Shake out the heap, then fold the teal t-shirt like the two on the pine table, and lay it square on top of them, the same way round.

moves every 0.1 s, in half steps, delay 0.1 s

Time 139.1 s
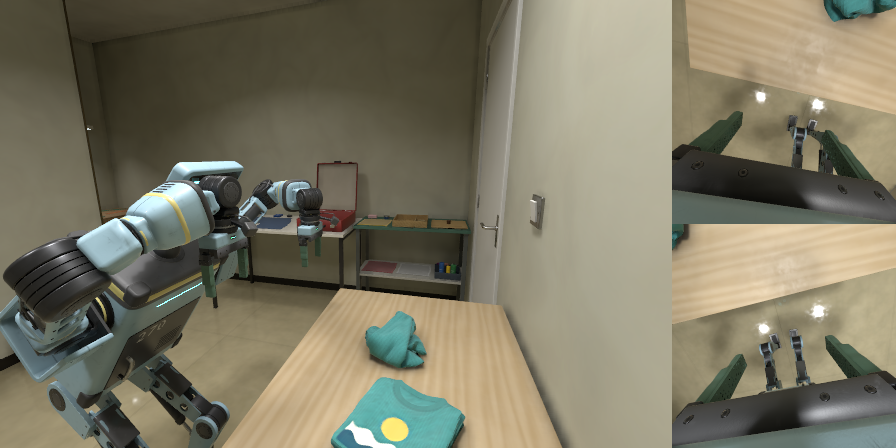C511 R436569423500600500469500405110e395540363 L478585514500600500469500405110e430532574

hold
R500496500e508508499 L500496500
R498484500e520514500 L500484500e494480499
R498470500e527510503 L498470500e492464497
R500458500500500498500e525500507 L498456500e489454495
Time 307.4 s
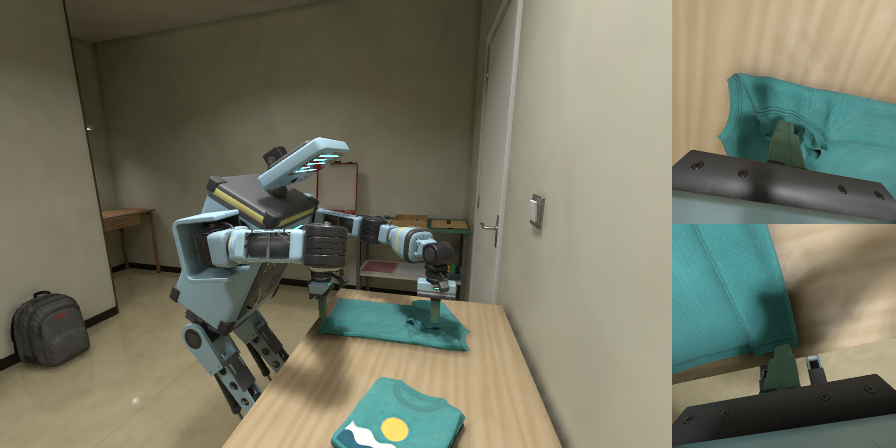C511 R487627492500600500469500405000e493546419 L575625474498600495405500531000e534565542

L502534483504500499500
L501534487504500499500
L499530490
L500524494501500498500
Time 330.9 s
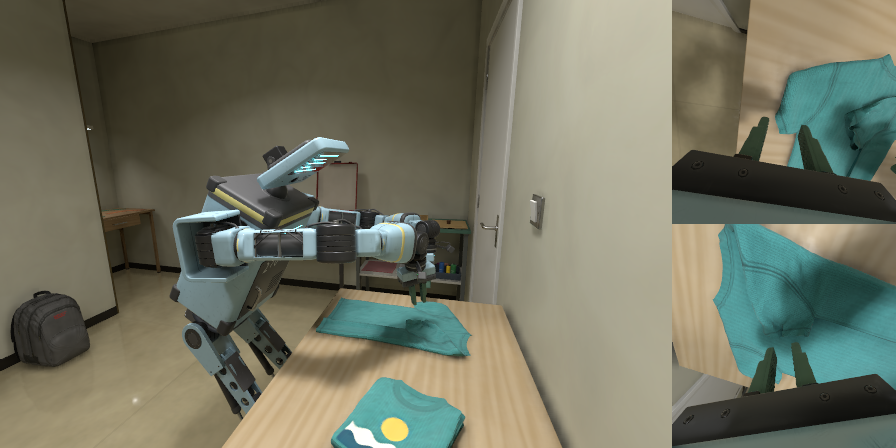C511 R565615491514598514403517480022e499548434 L587619534500599485468486406042e536568601

hold
hold
B506505500
B516513500
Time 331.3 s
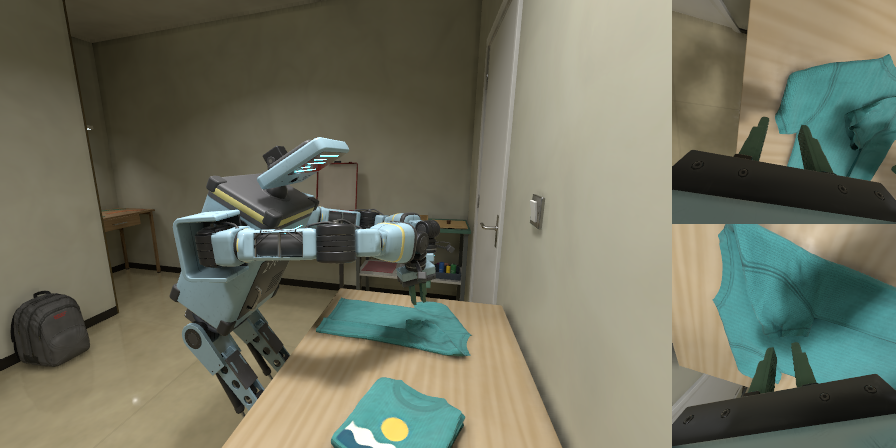C511 R565615491514598514403517480022e499548434 L587619534500599485468486406042e536568601

B524520500
B526522501
B521518501
B510509500
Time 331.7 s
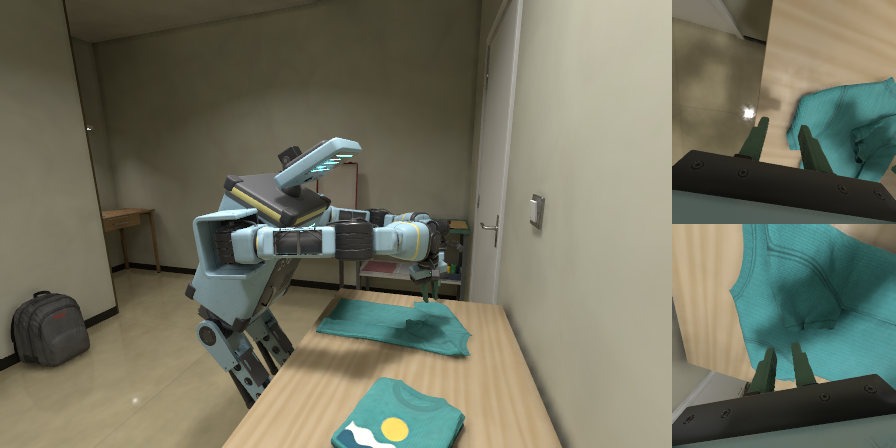C511 R578616496514598514403516480022e509548438 L599620539500599485468485406042e547568605

R495496497500500500500
hold
hold
hold
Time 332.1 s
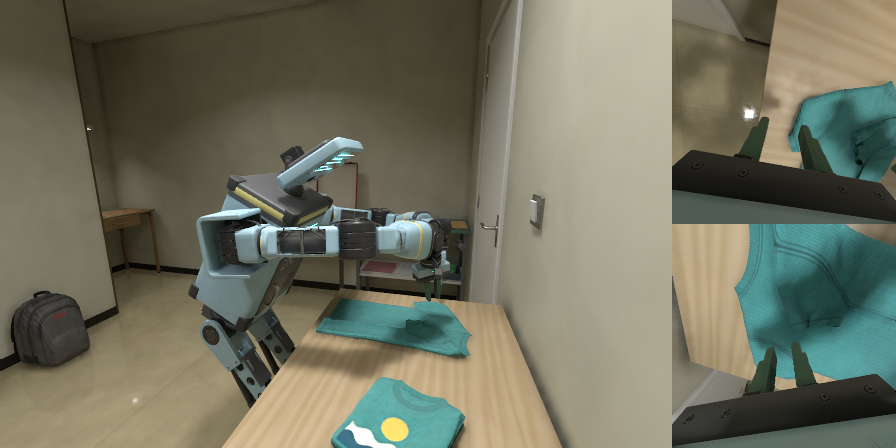C511 R579615496514598514403516480022e513548440 L600619539500599485468486406042e550568607

hold
hold
hold
hold
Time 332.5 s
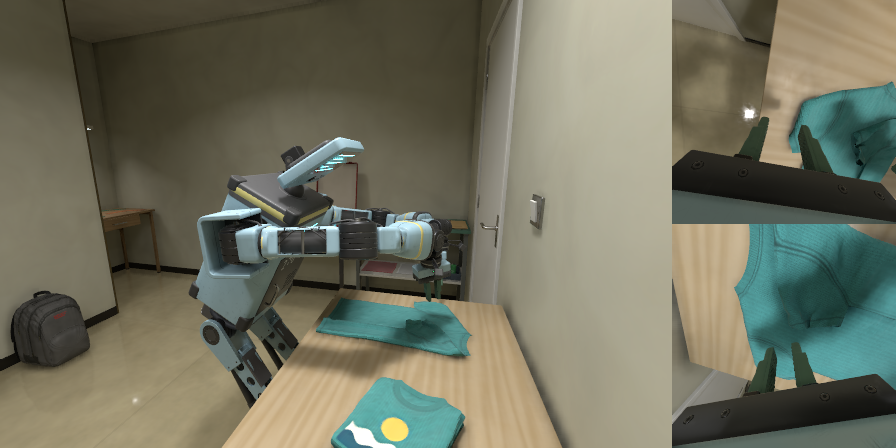C511 R579615496514598514403516480022e513548440 L600619539500599485468486406042e550568607

R500500500
R500500500
Re499512496
Re501528496
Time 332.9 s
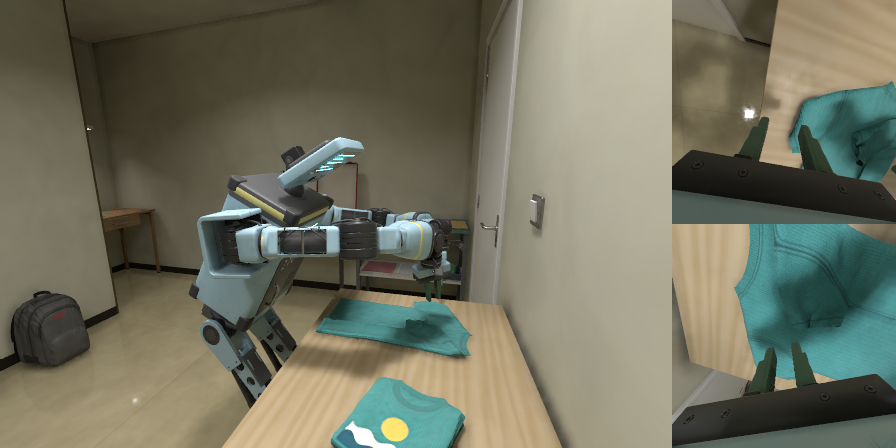C511 R579615496514598514403516480022e513548440 L600619539500599485468486406042e550568607

Re500540494
Re498542494
Re497542497
Re498540501
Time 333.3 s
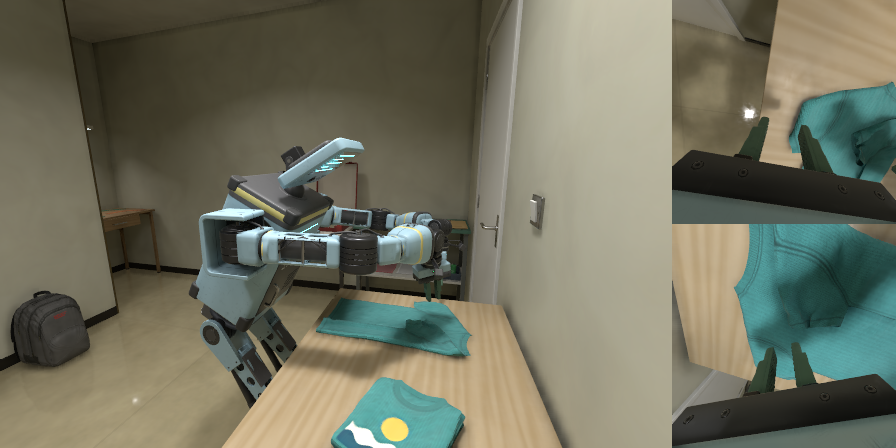C511 R579615496514598514403516480022e513555439 L600619539500599485468486406042e550568607

R498502501500498500520e498532501
R491502505498496501500e498516499
R481500507498492501500 L498498499
R466500512497486503500 L495500497
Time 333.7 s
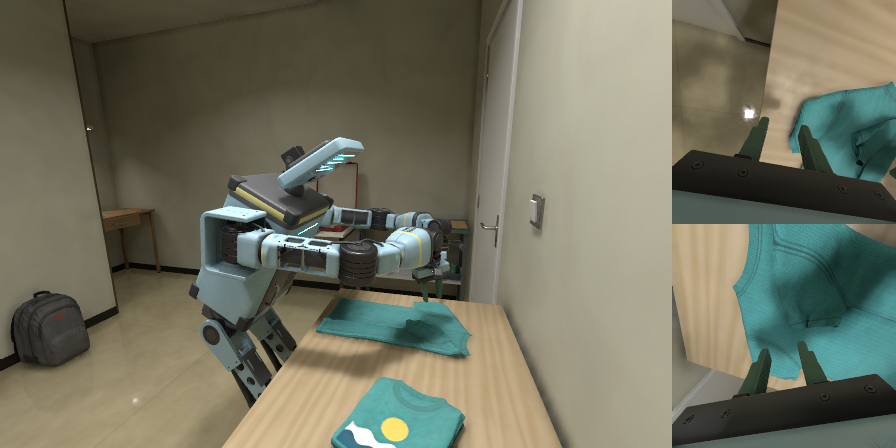C511 R578615497513598514404516478042e512562438 L600619539500599485468486406042e550568607

R452502515495478504500 L493500496502500499500
R439504521493472504500 L490502494
R430504525493470506500 L490500492502500499500
R428506526491470507500 L490502494
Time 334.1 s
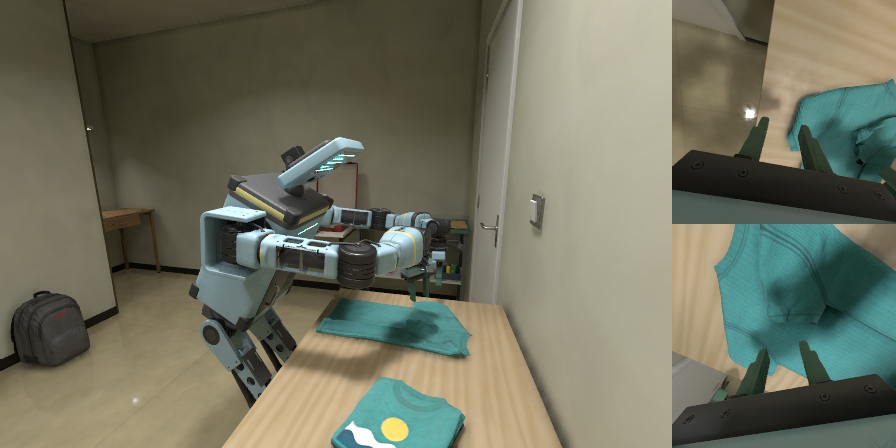C511 R567616500509599512409512461042e511562436 L598619538500599486468487406042e550568607

R429506528491468507500 L490502492502500501500
R427506530493468506500 L490502494
R427508530493468506500 L490502492502500499500
R427510530491468507500 L490502494
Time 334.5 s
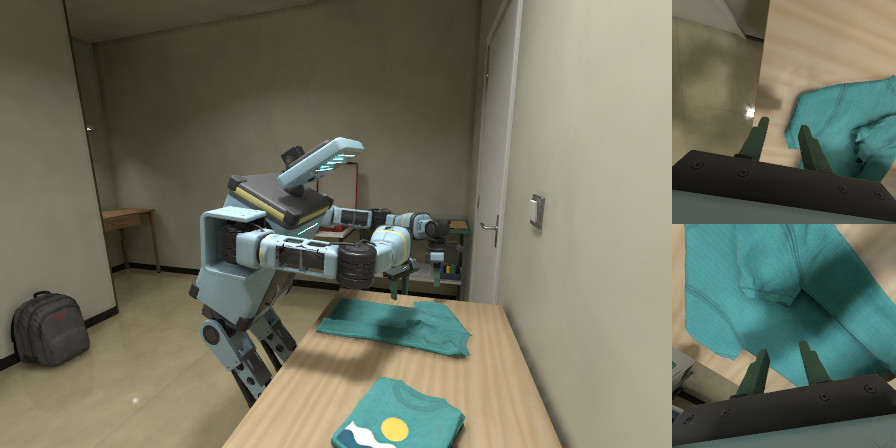C511 R551617507502600508420506440042e511562435 L596620537500599487468488406042e550568606

R428510532491470507500 L490502494502500501500
R429508534493470506500 L490502494
R429510536495470505500 L490504492
R431514542497472505500 L488506493502500501500
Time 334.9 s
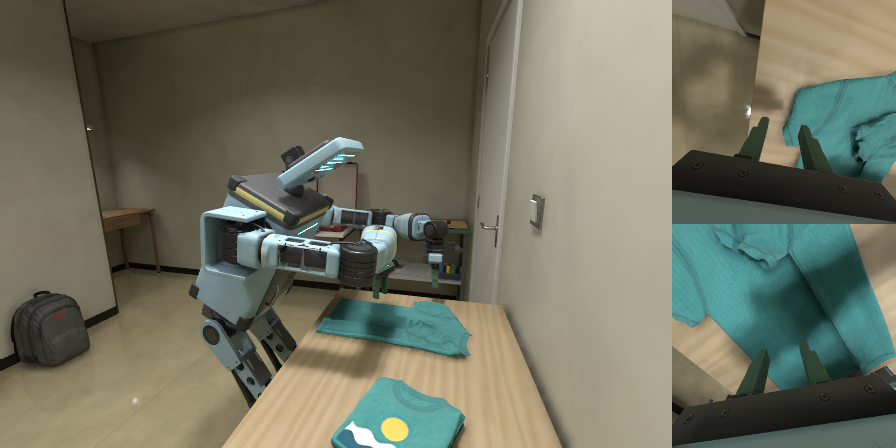C511 R535619514497600502436500423042e512562439 L594620536500599489468489406042e550569606

R433518552498476507500 L488508493
R436520561500478506500 L490510492502500501500
R438524567499476504500 L490512492
R441526572499476504500 L490514492502500501500
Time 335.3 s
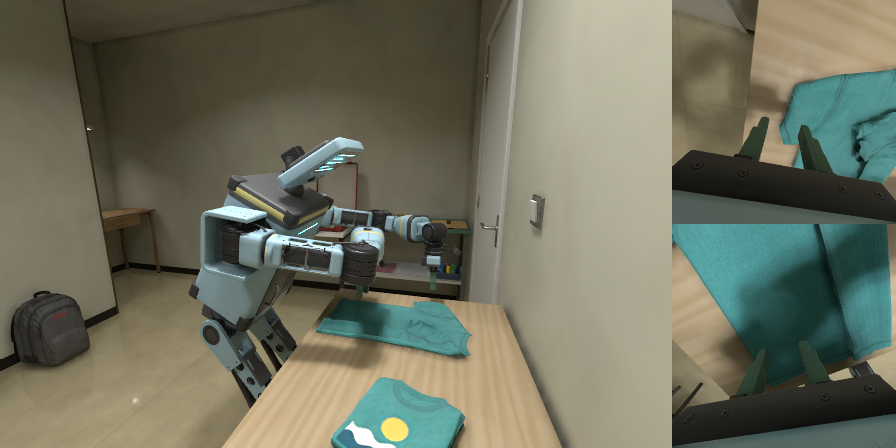C511 R521623526493600500452497412042e514565447 L592622534499600490469490406042e550570605

R446526569499480504500 L490512494
R456522560499482504500 L491510496501500502500
R467516546501486504500 L493508496501500502500
R477512531501492502500e496518530 L497506497
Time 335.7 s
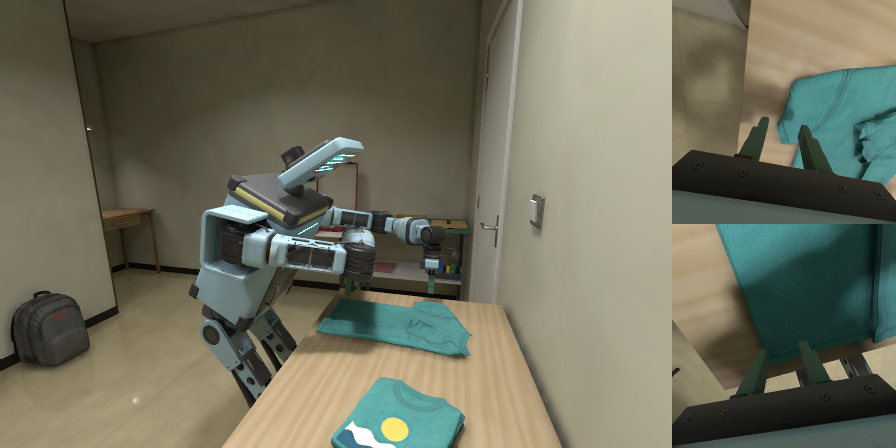C511 R510628540490600498466495406042e514569462 L589625533498600491469491405042e550571604

R488506518500496500500e495518518 L499504498
R496502507
hold
hold
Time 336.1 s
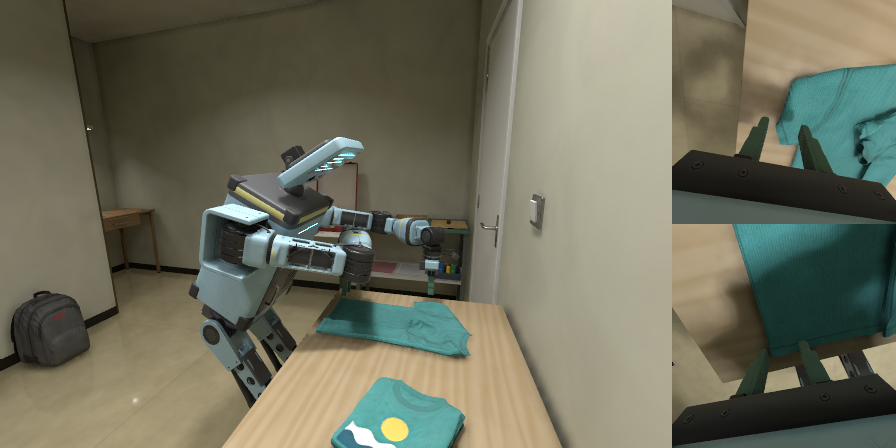C511 R507629543490599497469495405042e513572467 L589625532498600491469491405042e550571603

hold
hold
Re496522499
Re492538500
Re490538501
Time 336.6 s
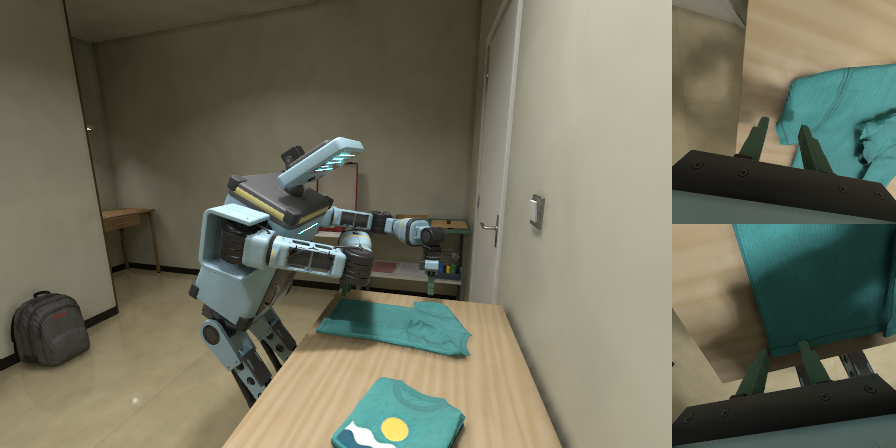C511 R507629543490599498469495405042e513574467 L589625533497600492469491405042e550571603

R499502502 L500504500
R496508507 L498510499
R495516514 L498522499
R494522516 L499530498
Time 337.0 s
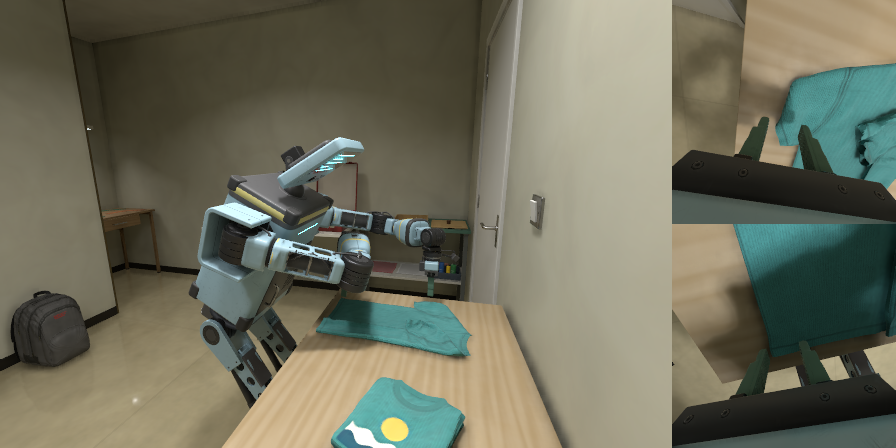C511 R507630544490599498469495405042e512579468 L589627532498600491469491405042e550572603

R495526514501498502500 L499536498
R498528509 L497536497
R501522504 L498530499
R500516500 L499520498
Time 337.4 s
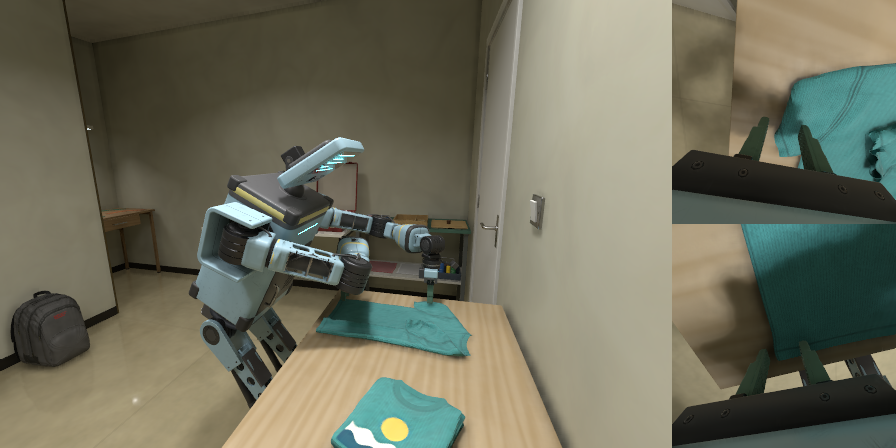C511 R506636547489599498470494405042e511581470 L588634532497600492469491406042e549575602

R500508500
L500502500
hold
L501500502501500502500
L500500500
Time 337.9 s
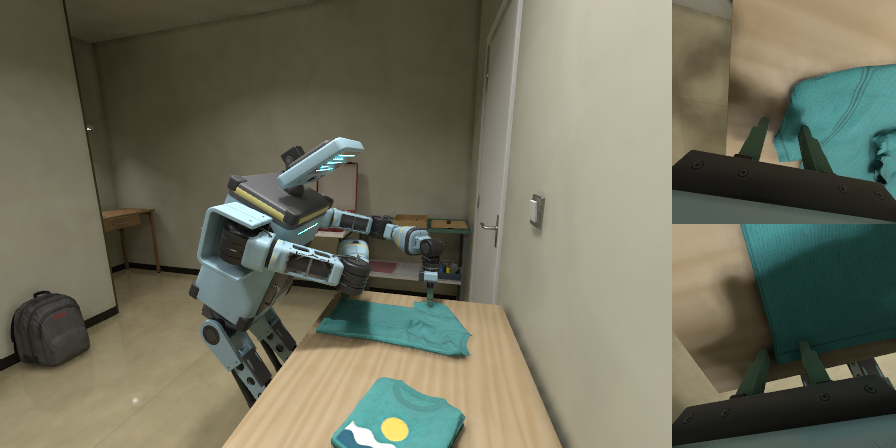C511 R506637547489599498470495405042e510582470 L589636532497600491469491405042e549576602

hold
hold
hold
R500502500 L500502500
R500504500 L500504500
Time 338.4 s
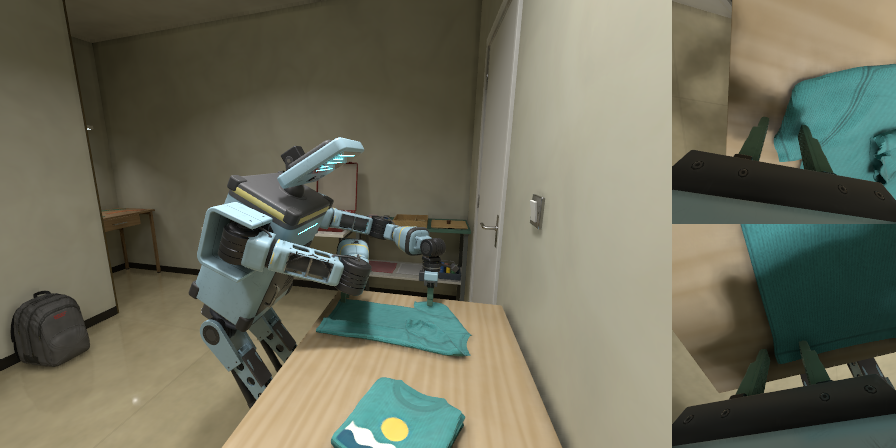C511 R506637547489599498470495405042e510582470 L589636532497600492469491405042e549576602

R500506500 L500506500
R500506500 L500506500
R498504501 L498506501
R498504501 L498506501
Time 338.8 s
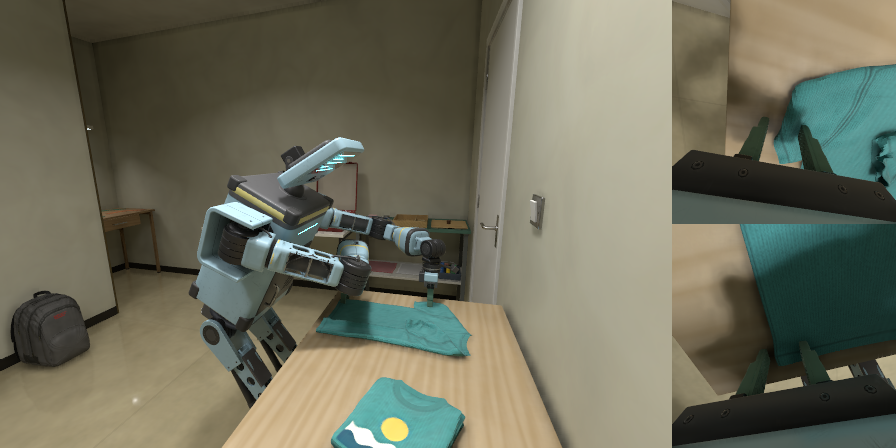C511 R506638547489599498470495405042e510582470 L589637532497600492469491405042e549577602

R500504500 L500506500
R499506498 L500506500
L499506498
L499508498
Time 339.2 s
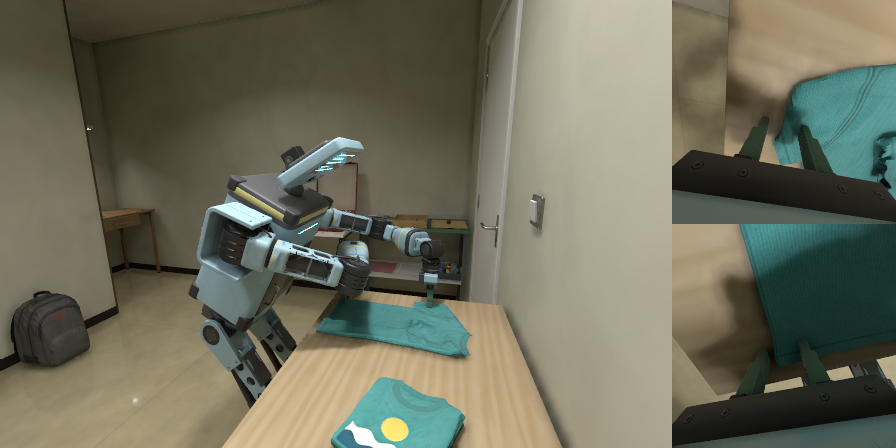C511 R506638547490599498470495405042e510583470 L588638532497600492469491405042e549577602

L500506500500500500500
R500504500
hold
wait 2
R499504496500500500488 L499506496500500500488
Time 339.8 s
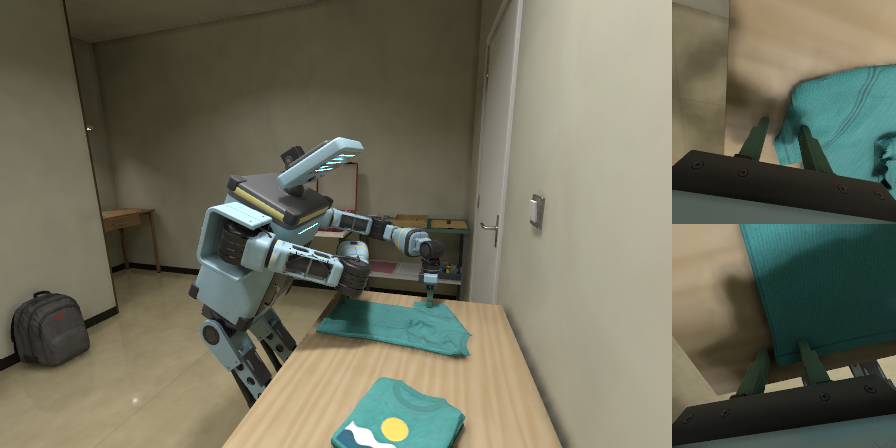C511 R506638547490599498470495405042e510583470 L588638532497600492469492405042e549577601

R498504492 L498504492
R497504488 L497504488
hold
hold
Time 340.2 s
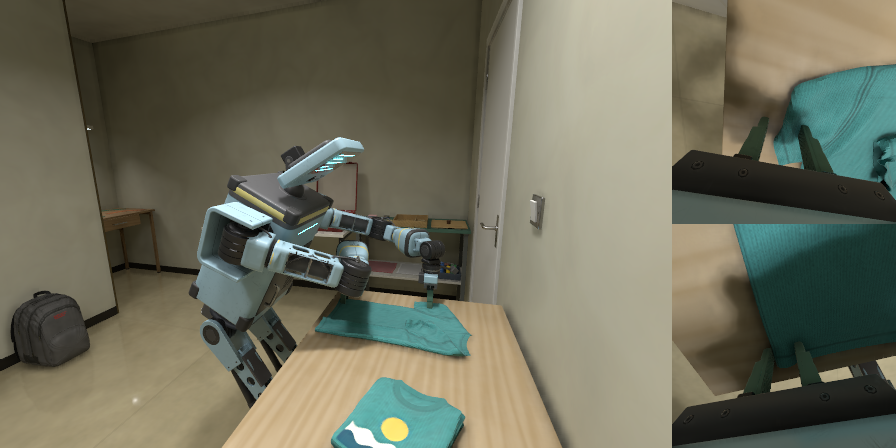C511 R506638546490599498470496405030e510583469 L588638531498600493469493405042e549577601

hold
hold
hold
hold
R499504496498500501490 L499504498501500502488
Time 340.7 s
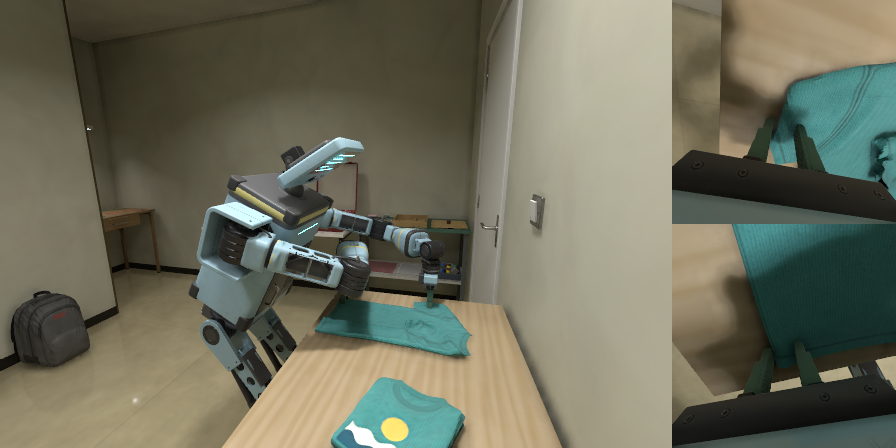C511 R505638546490599498470495405030e510583469 L588638530498600492469492405030e549578600

R497504490498500501490 L498504492
R497504488500500500490 L498504492
R498504492500502500497 L496504495500500500500
hold
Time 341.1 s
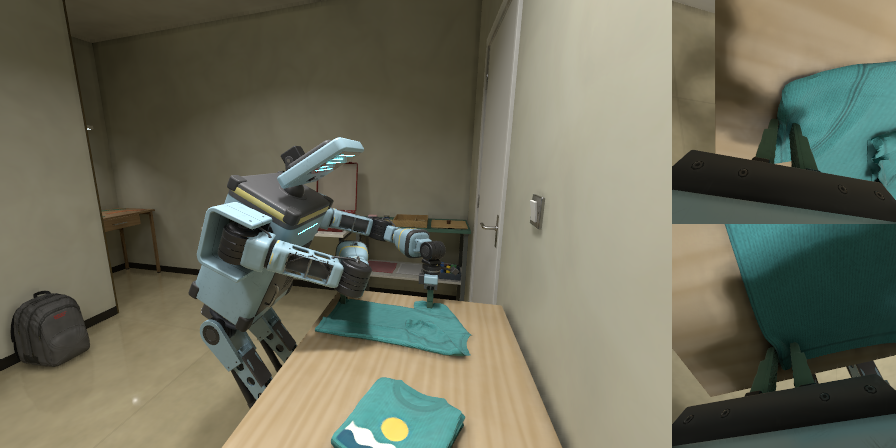C511 R505638544490599498470495405017e510583468 L588638529497600492469491405018e550578599

hold
hold
hold
R499504496501500502492 L499504498500500500491
R497504490501500502492 L498504494500500500491
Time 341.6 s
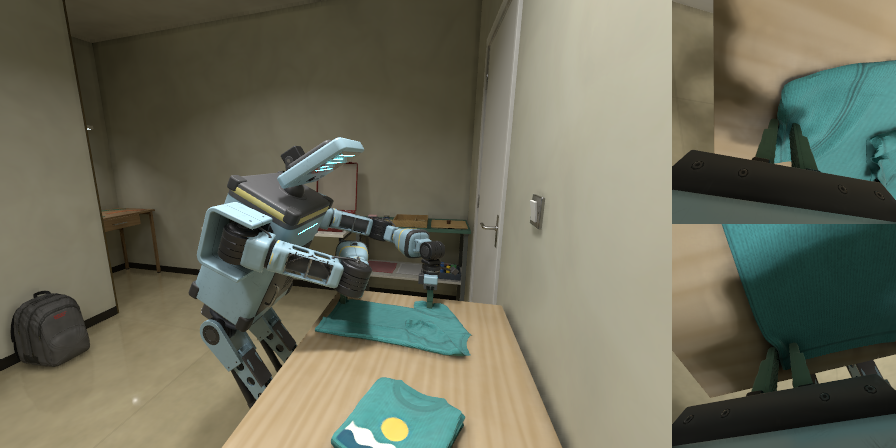C511 R505638544490599498469495405010e510583468 L587638529497600492469491405018e549578599

R497504490500500500495 L497504490500500500492
R498504492
L499506498502500501495
hold
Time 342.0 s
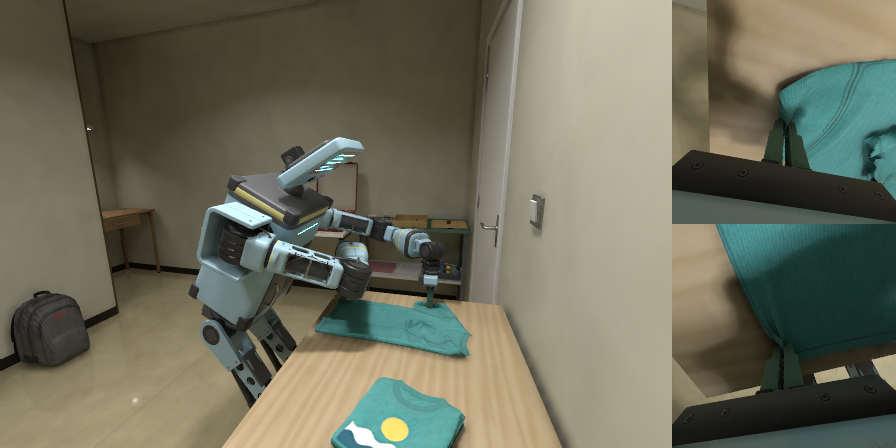C511 R504638543490599498469495405003e510583466 L587638527497600491469491405004e550578599

hold
L501506502500500500500
hold
hold
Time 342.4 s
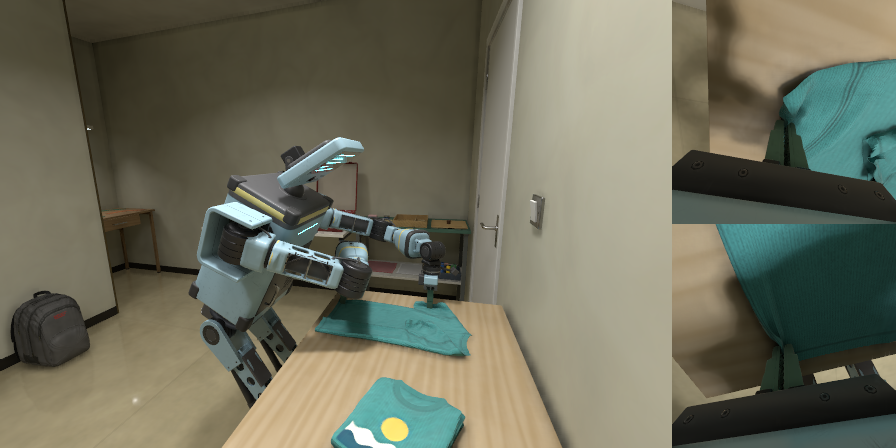C511 R504638543490599498469495405003e510583466 L587638527497600492469491405003e550578598

L500504500
R499502498 L500502500
R499500498502500499500 L500498500502500499500
R499498498504500499500 L499492498
R499494498504500499500 L499486498501500498500
R499492498504500499500 L499482496503500495500
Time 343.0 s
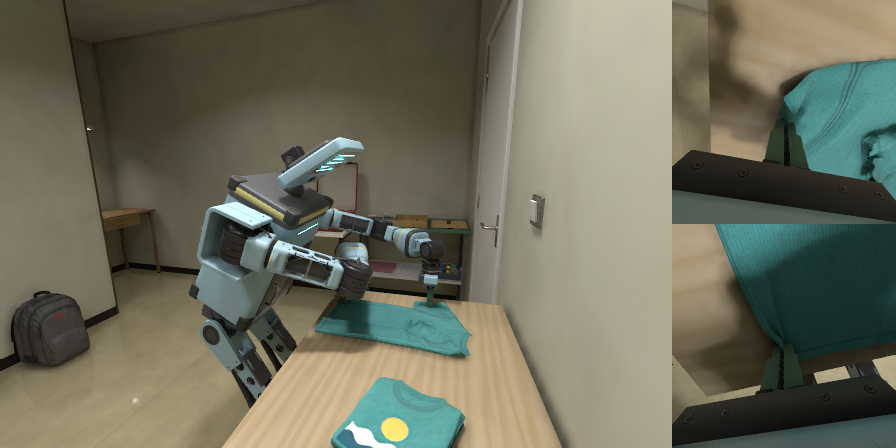C511 R504638542491600499469497405003e510583465 L587637527497600493469492405003e550578598

R499490498504500499500 L499478496
R499488496506500498500 L496476495503500497500
R498488494508500498500 L498472492505498496500
R498486494508500498500 L497472488505500496500
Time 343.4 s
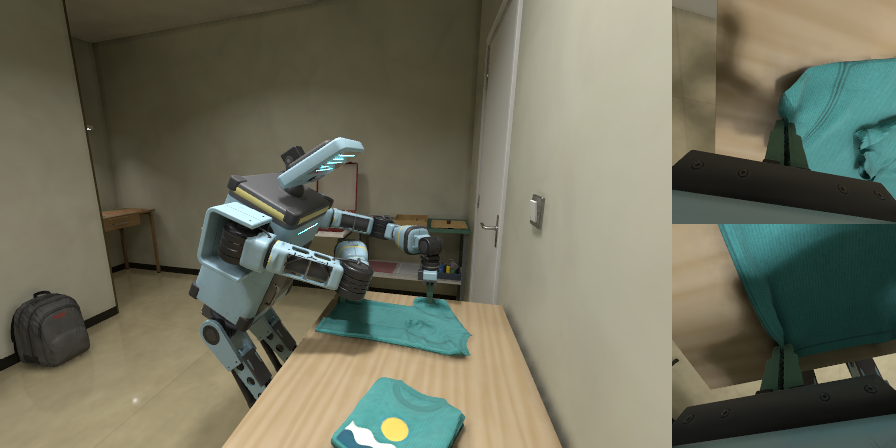C511 R504635542492600503469500405003e511582463 L587632526501600495469495405003e550576598

R498484492508500498500 L494468485505500495500
R496484493508500498500 L493466483505500495500
R495484491510500497500 L492466479505500495500
R495484489510502497500 L491468474505500495500
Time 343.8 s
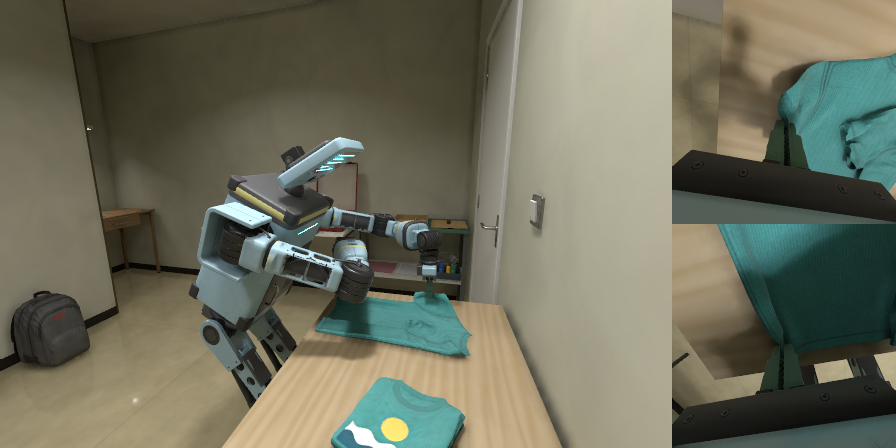C511 R504632540494599509469507405003e511582458 L585625523504600498469500405003e552573595

R494486487508502498500 L490470472505500495500
R494488487508500498500 L490472472507500494500
R494488485510500497500 L490474470507500494500e507478467
R495488483510500497500 L488478466505500496500
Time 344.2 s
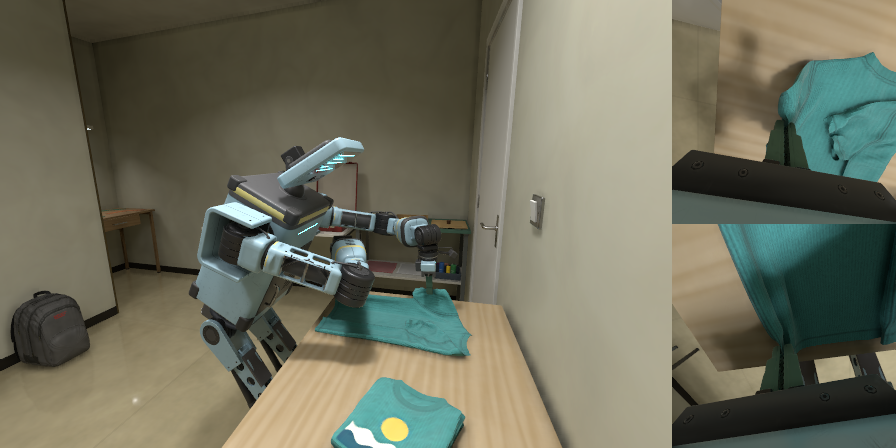C511 R502629537496599516468514406003e510582452 L583618516509600502469505405003e553569589

R493492483508500498500 L488480464505500496500
R493494483508502498500 L488486464505498495500
R493494483510502497500 L488488464505498495500
R493494483510500497500 L485490463505500495500
